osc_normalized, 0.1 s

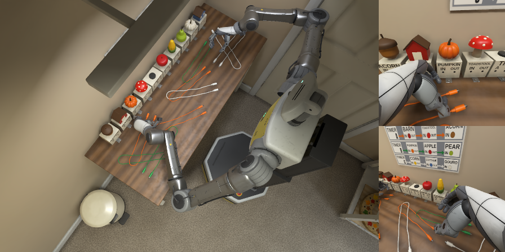R 520 -333 201, 0 54 -84, 100 0 0, 39, tips 14 23 134, 25 79 135, 6 79 135, -11 80 131. L 683 184 37, 11 -52 -85, -98 -22 0, 24, tips 15 -23 122, 17 -79 123, 6 -47 80, -11 -43 72. Base. Camera 302 523 1513, 9 -28 -96, -87 -49 6

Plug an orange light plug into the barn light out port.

[0.000, 0.000, 0.000, 0.000, 0.000, 0.000, 0.24, 0.000, 0.000, 0.000, 0.000, 0.000, 0.000, 0.000, 0.000, 0.000, 0.000, 0.000, 0.000, 0.001, -0.002, -0.003, 0.000, 0.000, 0.000, 0.54, 0.000, 0.000, 0.000, 0.000, 0.000, 0.000, 0.000, 0.000, 0.000, 0.000, 0.000, 0.000, 0.000, 0.000, 0.000]
